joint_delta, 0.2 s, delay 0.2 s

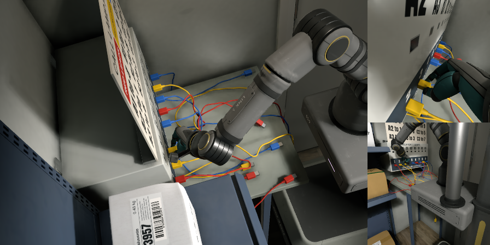R joints -1 30 14 98 -67 57 157, 572 -18 992, 51 -3 -86, -5 -100 0, 0, tips 6 33 102, 12 54 106, 6 38 53. Torso joints 579. Base. Camera 509 484 1883, 2 -55 -84, -96 23 -17

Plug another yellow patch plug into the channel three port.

R503491498514493486505501t500499500i500501500m500500501 B500500500
